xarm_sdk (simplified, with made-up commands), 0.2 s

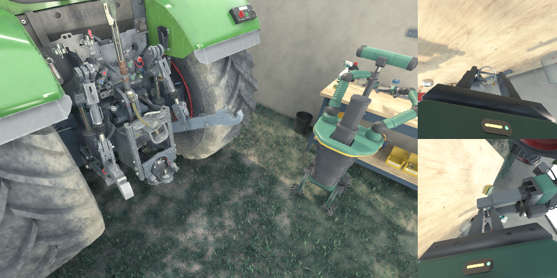R 637 -29 154, 23 92 -33, -59 40 70, 17. L 643 -6 139, 60 -37 -71, 71 66 26, 56. Base. Camera -2114 -213 1249, 57 53 -63, 68 -73 0
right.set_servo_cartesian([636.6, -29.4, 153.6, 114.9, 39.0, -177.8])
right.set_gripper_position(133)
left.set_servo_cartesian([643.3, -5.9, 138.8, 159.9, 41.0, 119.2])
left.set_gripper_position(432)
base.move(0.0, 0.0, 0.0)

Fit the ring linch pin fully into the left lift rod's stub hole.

right.set_servo_cartesian([637.2, -26.4, 153.7, 114.9, 39.1, -177.9])
left.set_servo_cartesian([643.1, -6.0, 139.0, 159.9, 41.0, 119.2])
left.set_gripper_position(355)
